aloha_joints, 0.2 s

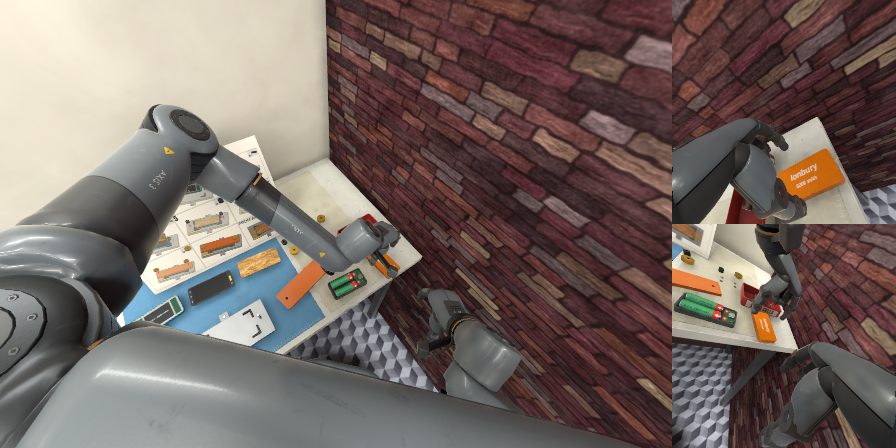R joints -25 55 -44 136 -17 -54 60, 320 -173 876, 0 0 -100, 99 15 0, 53, tips 16 -1 124, 28 93 125, 6 44 75, -13 40 67. L joints 77 36 -117 108 11 -47 106, 473 -43 873, 3 0 -100, -87 49 -2, 46, tips 17 -4 124, 27 -89 125, 6 -44 75, -13 -40 67. Torso joints 762. Base. Head 12 56. Camera 120 15 1505, 55 12 -83, 21 -98 0
[1.343, 0.626, -2.046, 1.876, 0.194, -0.828, 1.855, 0.48, 0.017, -0.004, 0.124, 0.027, -0.089, 0.125, 0.006, -0.044, 0.075, -0.013, -0.040, 0.067, -0.443, 0.968, -0.776, 2.378, -0.297, -0.950, 1.053, 0.55, 0.016, -0.001, 0.124, 0.028, 0.093, 0.125, 0.006, 0.044, 0.075, -0.013, 0.040, 0.067, 0.762, 0.000, 0.000, 0.000, 0.210, 0.976]

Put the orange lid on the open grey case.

[1.297, 0.593, -2.045, 1.824, 0.163, -0.824, 1.862, 0.41, 0.017, -0.011, 0.124, 0.026, -0.081, 0.125, 0.006, -0.044, 0.074, -0.013, -0.040, 0.066, -0.442, 0.968, -0.776, 2.377, -0.296, -0.950, 1.053, 0.55, 0.016, -0.001, 0.124, 0.028, 0.093, 0.125, 0.006, 0.044, 0.074, -0.013, 0.040, 0.067, 0.762, 0.000, 0.000, 0.000, 0.209, 0.975]
